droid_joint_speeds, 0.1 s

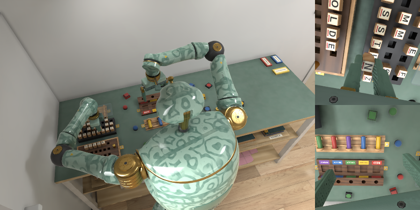R joints 132 19 -96 102 -93 107 -133, 410 -37 319, 0 0 -100, 0 100 0, 110. L joints 90 50 -86 94 116 -105 -28, 532 291 100, 1 1 -100, 97 -25 1, 18. Torso joints 282. Base. Camera -276 251 1140, 58 -25 -77, -46 -88 -6

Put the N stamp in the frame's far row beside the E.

[0.00, 0.00, 0.00, 0.00, 0.00, 0.00, 0.00, 0.00, -0.01, 0.34, -0.06, 0.78, -0.04, 0.02, 0.44, 0.89, 0.000, 0.000, 0.000, 0.00]
